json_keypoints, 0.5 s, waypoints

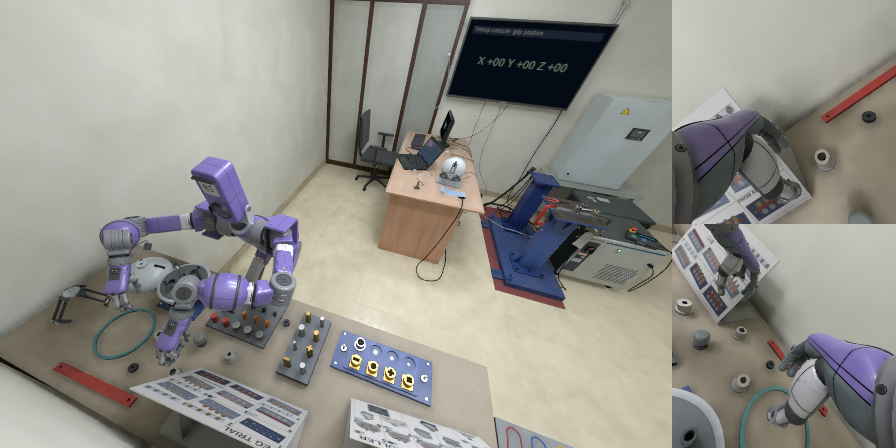R 551 -157 199, 0 0 -100, 89 45 0, 54, tips 15 12 124, 24 81 125, 6 81 125, -10 40 66. L 626 105 163, -1 0 -100, -100 0 1, 53, tips 15 -12 124, 24 -81 125, 6 -81 126, -10 -40 66. Base. Camera 808 661 1000, -74 -22 -63, -33 94 6
{"right": {"points": [550.9, -156.9, 319.1, 518.2, -173.7, 199.0, 584.6, -140.6, 199.2], "thumb": [14.5, 12.0, 124.0], "index": [23.8, 81.1, 125.3], "middle": [6.3, 81.2, 125.4], "ring": [-10.2, 40.5, 66.1]}, "left": {"points": [627.2, 104.6, 282.7, 589.6, 104.4, 163.0, 663.0, 104.8, 162.4], "thumb": [14.8, -12.5, 124.4], "index": [23.5, -80.9, 125.4], "middle": [5.9, -80.9, 125.5], "ring": [-9.9, -40.4, 65.9]}, "base": [0.0, 0.0, 0.000]}

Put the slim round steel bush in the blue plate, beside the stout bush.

{"right": {"points": [564.7, -126.3, 284.8, 539.8, -153.5, 164.7, 589.7, -98.6, 164.9], "index": [23.8, 81.2, 125.3], "middle": [6.2, 81.3, 125.4], "ring": [-10.2, 40.5, 66.2]}, "left": {"points": [665.1, 64.0, 215.0, 627.9, 63.5, 95.1, 701.3, 63.9, 94.8], "thumb": [14.9, -12.6, 124.4], "index": [23.5, -81.4, 125.6], "ring": [-9.9, -40.4, 66.0]}, "base": [0.2, -0.5, -0.001]}
